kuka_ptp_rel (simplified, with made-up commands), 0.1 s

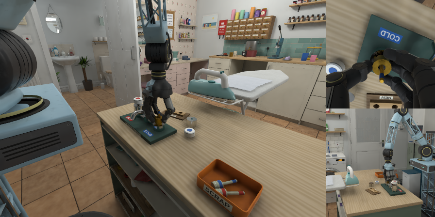R joints 20 29 25 135 -34 22 -72, 506 19 79, -1 0 -100, -28 96 0, 33, tips 0 -27 175, 30 14 175, 0 30 178, -30 13 175. Torso joints 476. Camera 130 -455 386, 59 70 -40, 76 -65 -1

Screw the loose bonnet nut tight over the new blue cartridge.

PTP_REL {A1 -1.90, A2 -0.42, A3 -2.45, A4 0.07, A5 4.00, A6 -0.89, A7 8.05}
GRIP(18.5)
SET_thumb({thumb_x 0.0, thumb_y -1.7, thumb_z 0.4})
SET_index({index_x 0.0, index_y 1.1, index_z -0.6})
SET_ring({ring_x 0.0, ring_y 1.1, ring_z -0.6})
